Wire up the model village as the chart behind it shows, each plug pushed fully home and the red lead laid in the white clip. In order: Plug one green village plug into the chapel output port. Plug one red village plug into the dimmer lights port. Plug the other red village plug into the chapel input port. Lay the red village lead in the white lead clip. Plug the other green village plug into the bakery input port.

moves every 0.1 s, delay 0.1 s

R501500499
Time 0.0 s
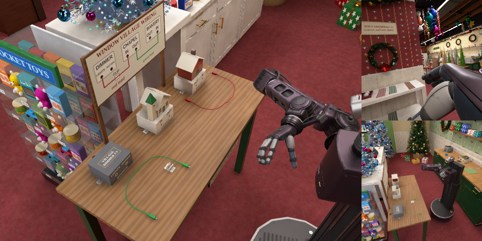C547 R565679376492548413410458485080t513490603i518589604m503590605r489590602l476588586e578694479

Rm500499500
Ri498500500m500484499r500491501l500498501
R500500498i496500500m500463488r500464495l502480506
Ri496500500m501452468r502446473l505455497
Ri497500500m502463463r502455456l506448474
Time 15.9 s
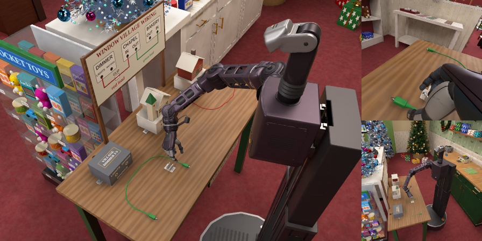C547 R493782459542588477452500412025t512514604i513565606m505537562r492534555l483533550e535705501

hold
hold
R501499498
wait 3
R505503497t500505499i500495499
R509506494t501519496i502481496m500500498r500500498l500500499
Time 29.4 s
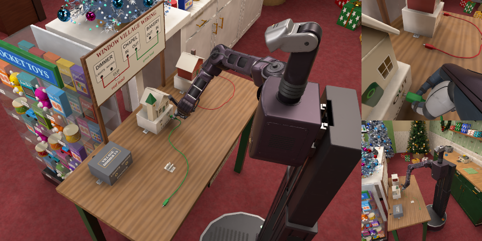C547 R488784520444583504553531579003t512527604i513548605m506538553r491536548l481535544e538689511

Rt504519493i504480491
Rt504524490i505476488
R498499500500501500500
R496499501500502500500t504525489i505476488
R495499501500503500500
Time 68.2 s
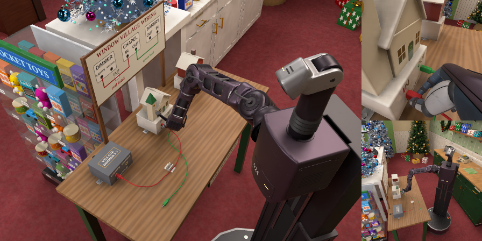C547 R477784505448584518552514584003t517529604i513550605m506538553r492536547l481535542e514685476

Rt499493500i500507500m500500502r500500501l500500501
Rt496492500i499507500m500499505r500498505l501498504
R501498499t496495500i500504500m500499504r500499503l500499503
R502494498t496498500m500499506r500498505l501499505
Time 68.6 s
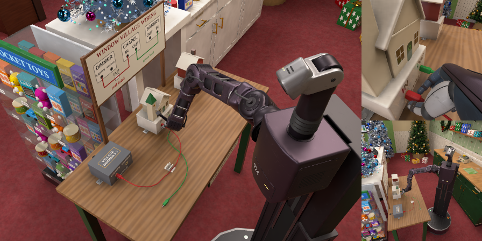C547 R477784505448584518552514584013t516522604i513557605m506537556r492535550l482534545e514684477

R506488496500499499500r500499504
R513481492m500500504l501499503
R517480489l500499502
R517483488i499500500r500500501l500500501
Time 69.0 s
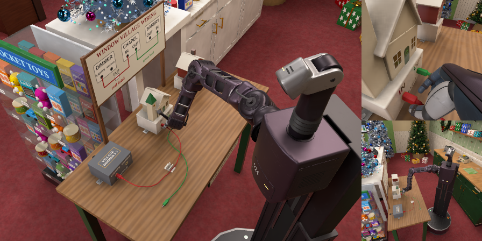C547 R481779503449584518552514585014t513521604i513558605m506537561r492534554l482533549e518679481

R512490491r500500501l500500501
hold
R501499498
hold
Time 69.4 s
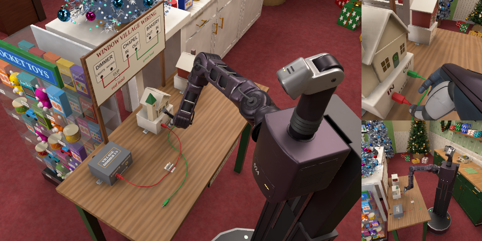C547 R485776500449584518551514585014t513521604i512558605m506537562r492534555l482533550e520677482

hold
Rt499499500i500501500
Rt500493502i500509502
Rt500482502i500520501
Rt500474500i500527499
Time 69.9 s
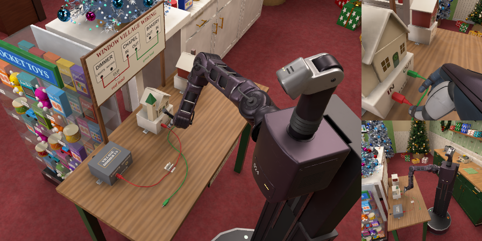C547 R485776500449584518552514585025t513514606i512567607m506537562r492534555l482533550e520677482

Rt500476498i500522497
Rt500484497i501513497
hold
hold
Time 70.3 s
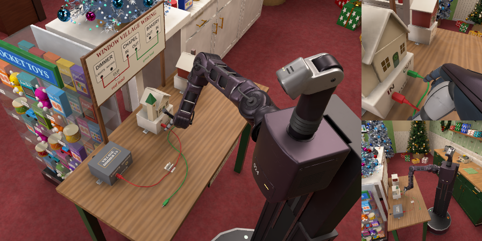C547 R485776500449584518552514585059t513491604i513588604m506537562r492534555l482533550e520677482

hold
R498495488500495500500t500508500i499492500
R495490476499489500500t500511496i500488496
R490488465498484499500t500513494i500488494
R485489460498482499500t500513487i500488487
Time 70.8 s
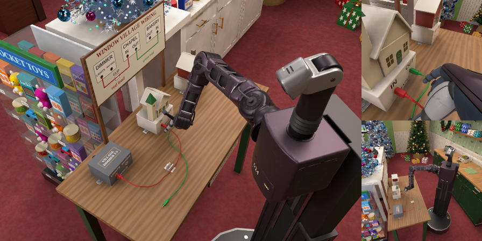C547 R483773494448584512543514589046t513499602i513578603m506537562r492534555l482533550e522675483

R481491457498481499500t500512489i500490490
R480492457498480499500t501511493i501490494
R480492456498480498500t501510497i501490498
R480491457498480498500t501505500i501495500
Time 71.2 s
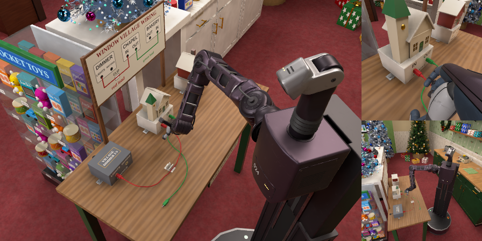C547 R476770477448585495519516597026t513513591i513565592m506537562r492534555l482533550e520675482

R480492457499480498500t500503500i501495500
R479492457498480499500i501497500
R479493457499480498500i500497500
R478493457499480498500t500502500
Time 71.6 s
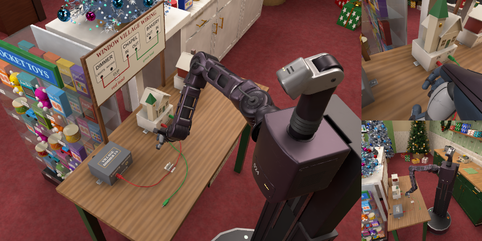C547 R468767460454587480492518598018t514517591i514559592m506537562r492534555l482533550e516677480

R478493457499481498500t500501499i500498499
R479494457499481498500t500506498i501493497m500500499r500500499l500500499
R478494458499481498500t500502499i500497499m499500500r499500500l501500500e481501487
R478494457499480498500t501507498i501494498m500500499r500500498l500500499
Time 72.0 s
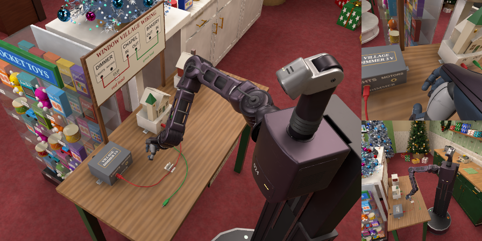C547 R459764442464588468467520592012t514521590i515554590m506537561r492534555l482533550e509678475

R477493457499480498500t500500501i499504502m500500501r500500501l500500501
R479494457500480497500
R478494457500480497500
R478494457500481498500
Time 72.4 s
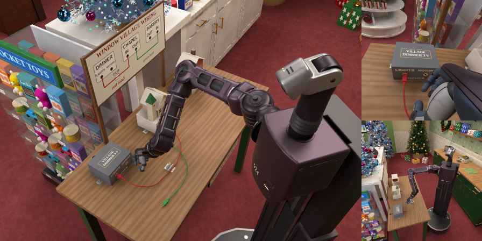C547 R450762425478589459443522579012t514522590i514557592m505537562r492534555l482533550e501679468

R477494457500481498500
R478494457501481498500e477497474
R478495456501480498500e476495471
R478495456501480498500
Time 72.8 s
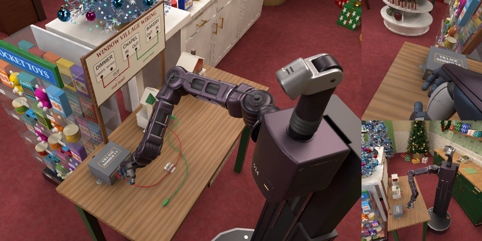C547 R441760407492589456425524562013t514522590i514558592m505537562r492534556l482533550e491678458

R477495456501480497500
R477495456501481498500
R478497457501481498500
R479498458501481498500
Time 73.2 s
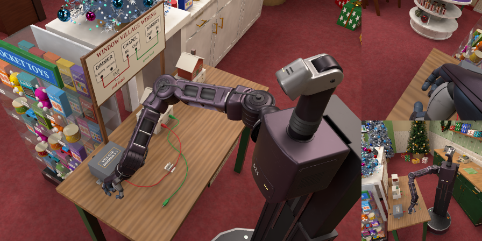C547 R432759390508590457412526539013t514522590i514558592m505537562r492534556l482533550e483677443

R482500464501484499500
R487501472501487500500
R494502485501493500500
hold
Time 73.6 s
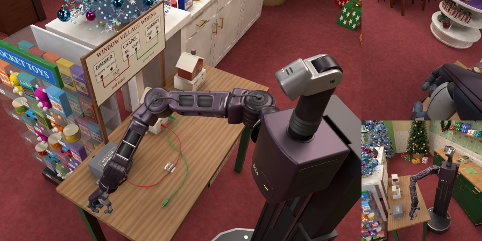C547 R426759377518590461406528520013t514522590i514558592m505537562r492534556l482533550e479678431

hold
hold
hold
hold
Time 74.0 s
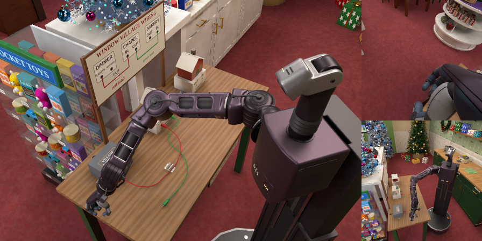C547 R425759376518590461406528520013t514522590i514558592m505537562r492534556l482533550e479678431

B495497498
B486492494
B475486489
B465481484
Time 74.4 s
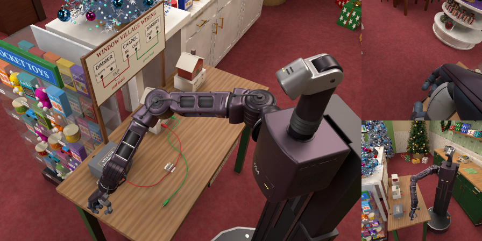C547 R429760382518590461406528521013t514522590i514558592m505537562r492534556l482533550e484678437

B457476480
B449472477
B443470475
B440468474
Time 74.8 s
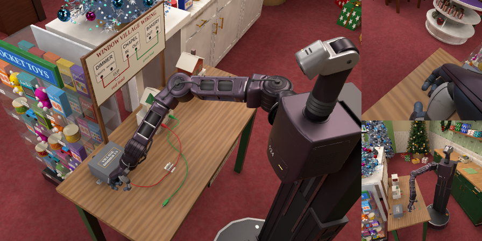C547 R445759409515590460408528527013t514522590i514558592m505537562r492534556l482533550e504678459

B438467472
B437466472
B440468473
B444470475
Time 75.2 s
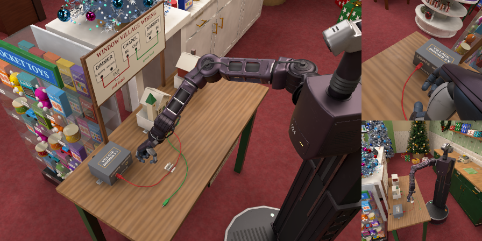C547 R466759436512590459410527533013t514522590i514558592m505537562r492534556l482533550e524678479

B449473477
B458477481
B466481484
B476487489
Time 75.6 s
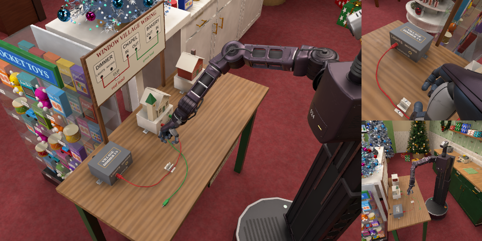C547 R486759459510590458412527539013t514522590i514558592m505537562r492534556l482533550e547678499

B486492494
hold
hold
hold
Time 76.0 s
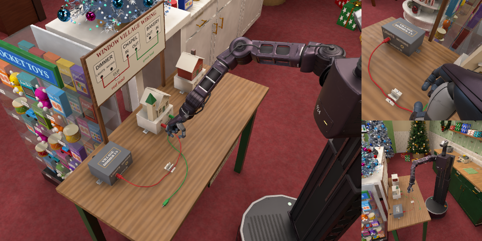C547 R491759464509590458413527540013t514522590i514558592m505537562r492534556l482533550e555678506

hold
hold
hold
hold
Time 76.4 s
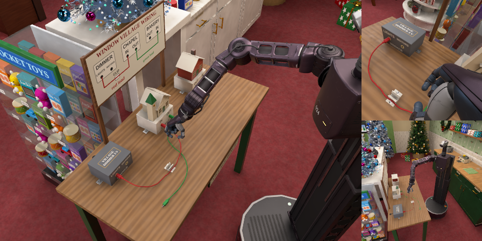C547 R490759464509590458413527540013t514522590i514558592m505537562r492534556l482533550e555678506

hold
hold
R501503499e500504500
R501509500e500510501
